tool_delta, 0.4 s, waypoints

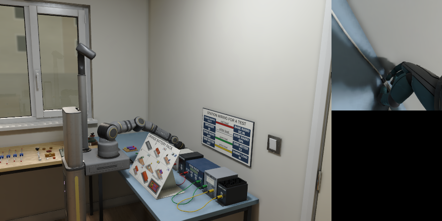R 199 757 2032, 25 95 -16, 86 -14 50, 10, tips 14 23 90, 15 55 91, 5 36 62. Base. Camera 760, 0 18 98, 100 -2 0

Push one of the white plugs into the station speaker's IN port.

R500501504499500499492t501504500i501493500m500500501 B500500500
